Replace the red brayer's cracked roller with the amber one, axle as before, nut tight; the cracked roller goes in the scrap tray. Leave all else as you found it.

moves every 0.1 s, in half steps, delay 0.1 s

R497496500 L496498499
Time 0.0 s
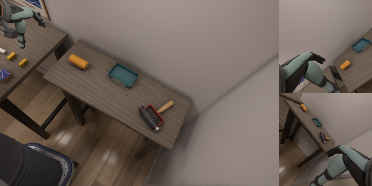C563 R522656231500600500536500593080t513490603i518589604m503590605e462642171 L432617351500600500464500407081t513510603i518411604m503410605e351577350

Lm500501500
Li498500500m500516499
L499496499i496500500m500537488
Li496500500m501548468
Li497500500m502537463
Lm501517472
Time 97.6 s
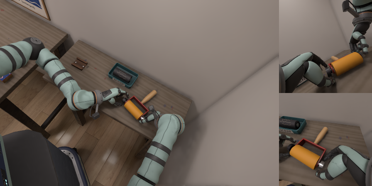C563 R532692312437577506562546564021t513516605i513563605m505536562e509652228 L508692334563577495439546435023t513485605i513436605m505464562e411660371

R487490484565502437500e459602395 L508488509438504566500
R486498488566502436500 L510496510434504567500
R486506491563502439500t500506500i500496500 L511502509436502560500t500494500i500505500
R489508494556502446500 L508506506443500550500
R493508498542502460500 L503506503457500536500t500494500
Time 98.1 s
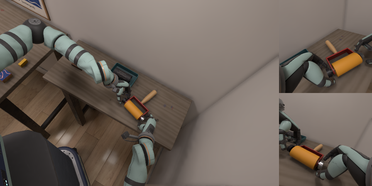C563 R530691310485582555567467567020t513516605i513562605m505536562e498678202 L509691335513583446433467433022t513485605i513437605m505464562e420640376

R496504501522500479500t500505500i500496500 L499504501479500518500t500495500i500505500
R497500500507500493500t500505500i500496500 L497500500493500507500t500495500
R499500499503500497500 Lt500495500i500505500
R500498500494500506500t499500500 L497498497506500494500t500499500i500501500
R501494501480500522500t500505498i500495499m500500499 L496496496522500479500t500493498i500506498m500500499
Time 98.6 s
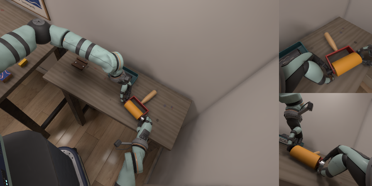C563 R530692311501571570558443558011t513523605i513557605m505536562e490685199 L509692335500571430441443443012t513478605i513443606m505464562e424639375

R503494503466500536500t501511496i501489497m500500497 L493494493536500465500t501487496i502512496m500500497
R506492503457500545500t502517494i502484495 L493494490544500454500t501483494i502516495
R507492504451502550500t502515495m500500497 L493494490549500450500m500500497
R506494506447500552500m500500497 L490496490550500448500m500500497
R506494506448500550500 L490498490549500447500
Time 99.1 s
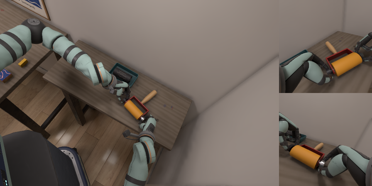C563 R530692311473585545571486569008t513525604i513556605m505536559e502673207 L509691334526586457429487431009t514476604i513445605m505464559e417643376

R506496506448500550500m500500497 L492500491550500446500m500500497
R504498504453500549500t501508498i501492498m500500499 L492502491547500448500t500492498i501509498m500500499
R503498503460500542500t500501500i500499500m500500501 L493504493540500455500t500499500i500501500m500500501
R501498501470500529500t500499500i500501500 L494502494530500468500t500501500i500499500
R499498499486500514500t500499500i500502500 L496502496517498483500t500502500i500499500
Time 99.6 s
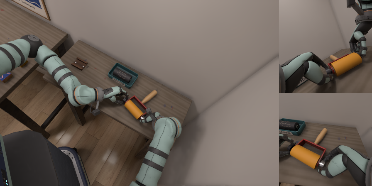C563 R531692312435575507563549561009t513524604i513556605m505536557e509653229 L508691334565576493437549439010t513476604i512444605m505463556e409660371

R499496496503500494500t500498500i500502500m500500501 L497496497497498503500t500502500i500499500m500500501e506494500
R500490492526500472500t500498500i500502500 L500488500476498529500t500503500i500498500e518464516
R497484486544500454500t500493500i500505500m500500502 L503484503458498549500t500507500i500494500m500500502e527440524
R492486483557500441500i500504500m500500503e483592391 L506484506448500562500i500495500e536422526
R486492486565498434500m500500503 L508488506440500567500m500500502e544416522
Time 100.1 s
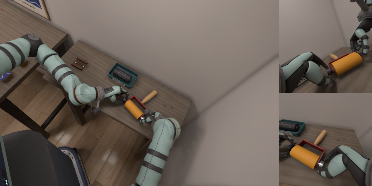C563 R531691311445582515568533565014t513521604i513560605m505536559e510657221 L508691334555582486433533434016t513480604i512440605m505464558e411656373

R485502487566498433500 L510498507435500568500t499502500m500500503e545430509
R486506491565500437500t500506500i500496500m500500502 L510502507437500561500t499495500i500506500
R489508494556500446500t500505500 L507504504443498550500
R492508497539500460500t500505500i500496500 L503506500457498536500i500506500
R496504499522500479500t500504500i500496500 L499504499477500519500t500496501i500506500
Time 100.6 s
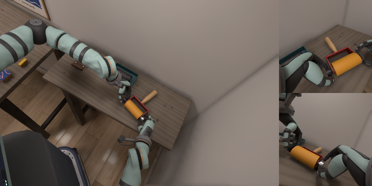C563 R530691311493577563564455562015t513520604i513560605m505536562e493681200 L509691335506578438436455438017t512481604i512440606m505464562e421641375

R499500499509500492500i500496500 L497502500493500507500i500501500
Rt500503500i500496500 Lt500496500
R499498499496500507500t500499500i499500500 L496498496507500496500t501495498i501507498
R501496501480500522500t500505499i500494499m500500499 L494496494522500479500t501490497i502513497m500500498
R503494503466500536500t501511497i502488497m500500497 L496494493534500464500t501485495i503519494m500500497
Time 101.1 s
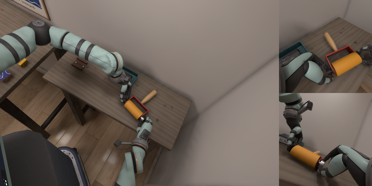C563 R530692311499572569560445558011t513523604i513557606m505536562e490684199 L509692335501573431440446442012t513478605i513443606m505464562e423641374

R504492504456500546500t501515495i502484495 L492492491544500454500
R504492504450500549500t501515495m500500497 L490492490549500450500t501484495m500500497
R506492506448500550500t502516495i502485495m500500497 L492494491550500448500
R507492504448500553500 L492496491552500447500m500500497
R506496506448500553500m500500497 L492500491550500446500
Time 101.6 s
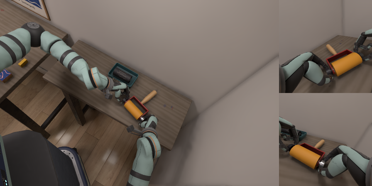C563 R531692311465587536572501570009t513524604i513555605m506536559e505668211 L509691334535587465428501430010t513477604i513445605m505464558e415647375

R504496504451500547500t501509498i501492498m500500499 L493502493547500448500t500492498i501509497m500500499e473568476
R504498504458500540500t500501500i500499500m500500501 L494502494543500455500t500499500i500501500m500500501e482554476
R503500503470500529500t500499500i500501500 L496502496530500468500t500501500i500499500e489538480
R499498499486500514500t500499500i500502500 L497500497516500485500t500502500i500499500
Rt500498500i500502500m500500501 Lt500502500i500498500m500500501
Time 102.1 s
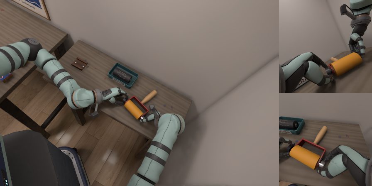C563 R531692312431572502560556558011t512522604i513556605m506536558e508649234 L508692334569572497440555442012t513478604i513444606m505464557e408663370

Rt501497500i500502500 Lt500503500i500498500
Rt501494500i500506500m500500502 Lt500506500i500493500m500500502
Ri500505500
Rt500496500m500500503 Lm500500503
Lm500500503
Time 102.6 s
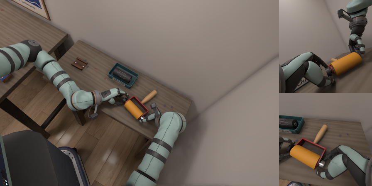C563 R531692312430571501559557557019t513518604i513562605m506536559e508648235 L508692334571571499441558443020t513483604i513438606m505464559e408664369

Rm500500502 L500496500
hold
hold
hold
R499490493520500480500 L497490500480500520500
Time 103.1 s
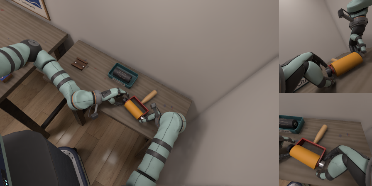C563 R531692312430571501559557557021t513516604i513563605m506536562e508648235 L508692334570571499441558443022t513485604i513436606m505464562e408664369

R496484490540500458500 L499484504460500542500e517448526
R490482484555500444500 L503482503448500556500e531422532
R487488484563500439500e468596392 L507486507440500564500e539410529
R485496487567500434500e443606407 L510494507435500568500
R486504491565500434500t500503500i500497500e425602425 L511500506435500566500t500497501i500504500
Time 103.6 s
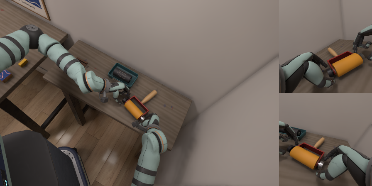C563 R531690311467587537572498569021t513516604i513563605m506536562e507665212 L509690335534587464428499430023t513485604i513436606m505464562e413649375

R489508494557500441500t500505500i500495500 L508504506443500559500t500495501i500506500
R492508497547500451500 L506506503454502547500
R493506498529500472500t500504500i500495500 L500506500471502528500t500495500i500506500
R496502499511500489500t500504500i500495500 L497502497489500511500t500494500i500506500
R499498499504500496500t500504500i500495500 Lt499494500i500506500
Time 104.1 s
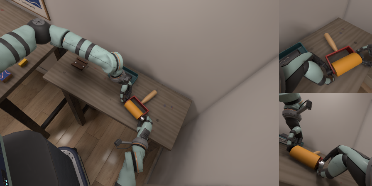C563 R530692311500572569560444558013t513521604i513558605m506536562e490684199 L510692335500571430440444443014t513480605i513443606m505464562e423639375

R499496499501500501500t500504500i500499500 L497498497501500499500t499499499i500503499
R500496500487500515500t500502499i500497499 L496496496514500486500t500493498i501508498
R503494503471500531500t500508498i501491497m500500499 L494494494530500471500t501487496i502514496m500500497
R504492504460500542500t501513496i502484495m500500497 L492494491540500458500t501482494i502517494
R504492504453500549500t501516495i502484495 L490494490547500451500t501483495
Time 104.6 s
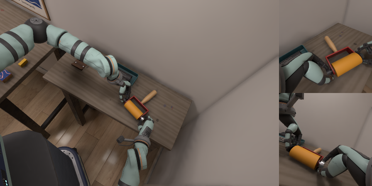C563 R530692311489580559567462564010t513523604i513555605m506536562e494681201 L509692335511580442433462436010t513478605i513446605m505464560e421639375

R504492504450500552500t502516495m500500497 L490496490550500448500t501483495i503516494m500500497
R507494504448500553500m500500497 L492498491549500447500
R507496504448500550500 L492500491550500446500m500500497
R506496506450498549500t501512497i502489497 L492502491549500447500t500487496i501512496
R504496504457498545500t500504499i500496499m500500501 L492504491543500453500t500496499i500504499m500500501
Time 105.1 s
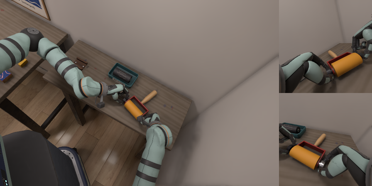C563 R531692312448583519569529566009t513523604i513554605m506536557e508662217 L509691334552583481431529434010t514477604i514446605m505463556e412652374

R503498503466500536500t500499500i500501500 L493504493534500461500t500501500i500499500
R500498500478500521500t500499500i500501500 L496502496522500476500t500502500i500499500
R499496496496500504500t500498500i500502500 L499500499506498494500t500502500i500499500
R499492493517500480500t500497500i500502500 L500494500484498518500t500502500i500498500e511476511
R497486489536500459500t500494500i500506500m500500501 L500486503463500539500t500506500i500494500m500500501
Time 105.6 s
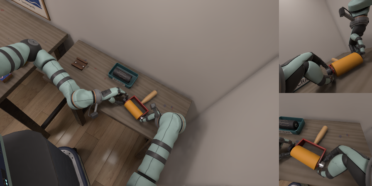C563 R531692312432573504561554559012t513521604i513557605m506536558e509649234 L508692334568573496439554441014t514479604i513443606m505463558e408663370

R493486484553500446500m500500502 L503484506448500556500t499507500i499493500m500500503e529422530
R487490484562500437500t500496500 L507486507440500564500t499505500m500500503e541410527
R485498487566500433500i500502500m500500503 L510492507437500567500t499502500m500500503
R486506488565500434500t500504500i500497500 L511502506437500567500t500495500i500504500m500500502
R489508494559500443500t500506500i500495500 L508504503443500559500t500494500i500506500
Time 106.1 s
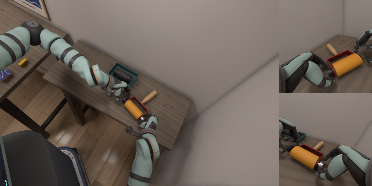C563 R530691311478585547571481568021t512516604i512563605m506536561e504670207 L509691335523585453430482431023t513486604i513436605m505464561e416644376

R492508497547500454500 L506504500454502547500t500494500
R494506497529500469500t500504500i500495500 L500504500473502529500t500495500i500506500
R497502500513500487500t500504500i500495500 L496502499489500511500t499496500i500506500
R499500499504500496500t500501500i500495500 L496500499t499496500i500504500
R499498499500500500500t500499500i500499500 Lt499499499i500503499
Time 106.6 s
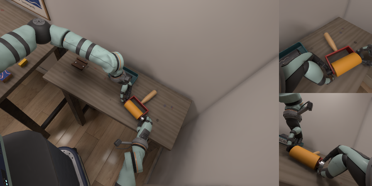C563 R530692311501571570559443557011t512522604i512556605m506536562e491684199 L509692335500571430440444443012t513479605i513444606m505464562e424639374

R500496500487500513500t501505498i501494498 L496496496513500487500t500493498i501508498m500500499
R501496501473500529500t501512497i502488496m500500498 L494494494529500472500t501487496i502514495m500500497
R503492503463500539500t502517496i503484495m500500497 L493494493539500460500t502483495i503516494
R506492503457500545500t501516496e556444543 L492494491543500455500m500500497
R506494503460500542500m500500497 L493496493537500458500i502515495m500500497
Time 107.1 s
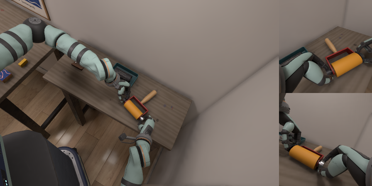C563 R530692311483583553569471566009t513523604i513554605m506536560e498678202 L509692335517584448431473433010t513478604i513446605m506464559e420640376

R503494503467500532500 L494498494530500465500
R501496501481500518500m500500497 L496498496519500479500m500500497
hold
R499496499499500501500
Rt502516495m500500497 Lm500500498
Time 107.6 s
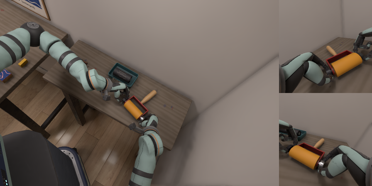C563 R531692312466586537572500569009t513523604i514554605m506536556e505668210 L509692335535586464428500431010t514477604i513446605m506463555e415646376

R499496499
hold
Lt501484495m500499499
R499496499m500501499
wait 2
R501496501486500514500 L497498497514500486500
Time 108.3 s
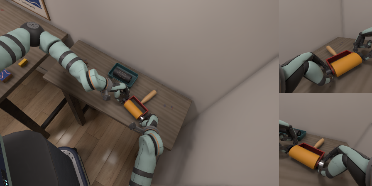C563 R531692312465587536572500569009t513523604i514554605m506537553e505668210 L509692335535586464428500431010t514477604i513446605m506463553e415646376

R503494503473500529500 L494498494530500471500
R504494504463500539500 L493498493539500460500
R504498504458498543500t502512497i501489497 L493500493542500454500t500488497i502512497
R503496503461500540500t500504499i500496499 L493500493539498457500t500496499i501504499e481554477
R501496501467500532500t500499500i500501500 L493502493533498465500t500501500i500499500
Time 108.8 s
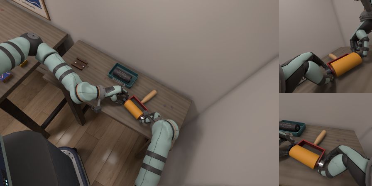C563 R531692312439578511565542563010t513523604i514554605m506537553e510656223 L509692334561579489434542437011t513477604i513445605m506463553e410657373

R500498500481500518500t500499500 L496500493520500478500t500502500
R500498497496500504500t500498500i501501500 L499498496506500494500t500502500i500499500
R499490493517500480500t500497500i500502500 L500492500484500518500t500503500i500499500
R496484490537500458500t500494500i500506500m500500501 L499484504463500539500t500506500i500494500m500500501e517446526
R492486486553500446500i499506500m500499505 L501482504447500554500i500493500m500501505e529420533
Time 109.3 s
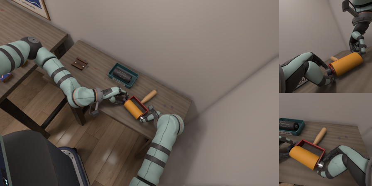C563 R531691312438578509565544562014t513520604i514557605m506537553e509651230 L508692335563577491436545438015t513480604i513443605m506463553e409661371

R487490484562500437500i499505500 L506486506440500564500m500501506e538410527
R485498487565500434500m499500505 L508494509437500567500m500501506
R485504490565500434500t500504500i500497500m499500506 L510500507437500567500t499497501i500504500m499500505
R487508493557500441500t500506500i500495500 L507504504443500559500t499495501i500506500
R490508496549500453500 L504506501454500547500
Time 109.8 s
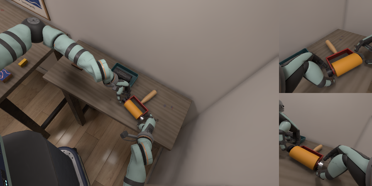C563 R530691311487582556568466565018t513518604i513561605m505536560e501675203 L509691335514582444433466434020t513483604i513438606m505464561e418640376

R493506498530500471500t500505500i500495500 L500504500471502528500t500495500i500506500
R497502500513500487500t500504500i500495500 L497502497489502511500t500494500i500506500
Rt500504500i500495500 L496500499i500506500
R499498499500500500500t500500499i500499500 Lt500499499i500503499
R500496500487500513500t500506498i500493498m500500499 L496496496513498487500t500494498i501508498
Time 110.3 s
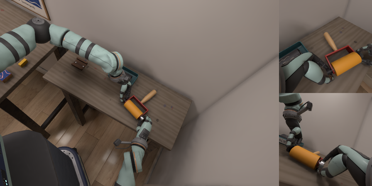C563 R530692311501571570559443557011t513523605i513556606m505536562e491684199 L509692335499571430440444443011t513478605i513444606m505464562e423639375

R501494501473500529500t501512497i502487496m500500497e536470520 L494494494529498472500t501487496i502514496m500500498
R503492503463500539500t501516495i502483494 L493494493537500461500t502483495i503517494
R504494504457500545500i502485495m500500497 L492494491543500455500t501484495m501500497
R504494504460500542500t501516495i502484495m500500497 L493494493540500458500t501484495i503517494m501500497
R504496501467500532500 L494496494533500465500
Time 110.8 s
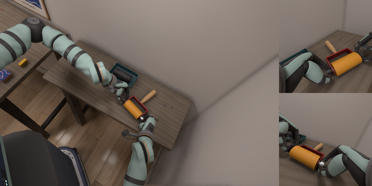C563 R530692312476585547571483568009t512524604i513554605m505536559e501674205 L508692335524586454429483431009t513477604i513446605m505464559e418640377

R503496500481500518500m500500497 L496498496519500479500m500500497
hold
hold
Rt502516495m500500498 Lm500500498
R499496499497500503500 L499496499503502497500
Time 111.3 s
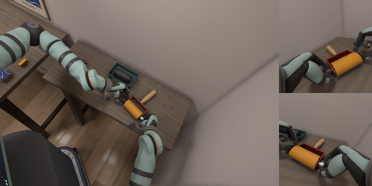C563 R530692312466586537572499569009t512523604i513554605m505537556e506668210 L508692335535587464428500430009t513477604i514446605m506463556e415645376

R500496500486500514500 L497496497514502486500
R503496503474500528500m500501498 L494496494526500472500m500499498
R504496504463500539500 L493498493537498461500
R504498504458498543500t501512497i502489497m500501499 L493500493543500455500t501488497i501513496
R503498503461498540500t501504499i501496499m500499501 L493500493539500457500t500496499i500504499m500501501e481554477
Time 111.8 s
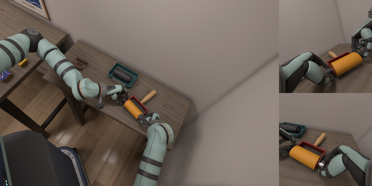C563 R531692312445582517568532566010t513523604i513554605m505537553e509659219 L508692334554582483432532434010t513477604i514446605m506463553e412653374

R501498501467500532500t500499500i500501500m500499501 L493500493532500466500t500501500i500499500
R500498500481500518500t500499500i500501500 L496500496519500479500t500501500i501499500
R500496497496500504500t500498500i500502500 L497498497504500493500t500502500i501498500
R500490492517502483500t500498500i500502500 L499492499486500517500t500502500i500498500
R499486490539504465500t500495500i500506500m500500502 L500484503467500538500t500506500i500494500m500500501e517452523
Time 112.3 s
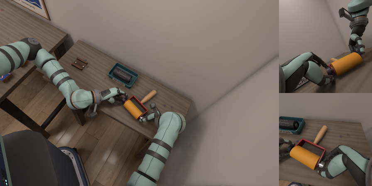C563 R531692313431572504560554559013t512521604i513557605m505537554e509648234 L508692334569573496440554441013t513479604i514443606m506464554e408662370

R495486486553502451500t500495500i500506500m500500505 L501482504453500552500t499506500i499493500m500500504e528426529
R490490484560500444500m500500505 L506486506444500560500i499495500m500500505e535414527
R486496488563500439500t500497500m500500505 L510494507440500564500m500500505
R486504491559500437500t501504500i500497500m500500505 L511500506440500561500t500496500i499504499m500500505
R486506494550500443500t501506500i500495500 L508504503447498554500t500494500i500506500
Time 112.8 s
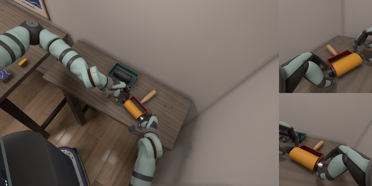C563 R530690311472584546571486569021t512516604i513563605m505536559e506668208 L508691335526586456429487431022t513485604i513437606m506464560e415644376

R489506497542500451500t500505500 L504506501457500545500
R493504498524500471500t500504500i500495500 L500502500474500525500t500496500i500505500
R499502499511502489500t500504500i500495500 L497500500490500510500t500496500i500506500
Rt500499500i500495500 L497500500496500504500t500496500i500506500
R499496499500500500500 L497498497500500500500t500498499i500503499
